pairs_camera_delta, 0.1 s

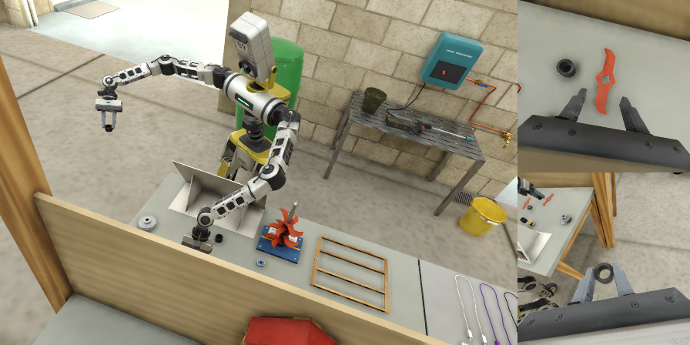R -716 -223 1512, 0 100 -7, -97 -2 -24, 32. L -261 359 1221, -31 93 20, -93 -34 13, 60. Base. Camera 1169, 18 -73 -66

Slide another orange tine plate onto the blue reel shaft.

R: position x=+0 y=+0 z=+0 grip=-10 | L: position x=-1 y=+2 z=+3 rotation rx=-0.1 ry=+0.4 rz=+0.3 | base forward=+0 left=+0 turn_left=+0.0
